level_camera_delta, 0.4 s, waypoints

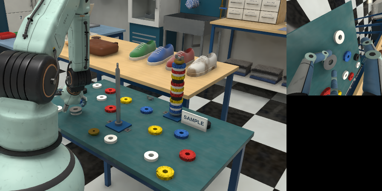R -324 564 1136, -37 75 55, 23 -50 84, 95, tips 0 -16 147, 71 41 147, -60 34 147. Base. Camera 612, 1 41 91, 100 -2 0

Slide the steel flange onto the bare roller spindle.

R505517510500500500499t500499500i500500500m500500500 B500500500
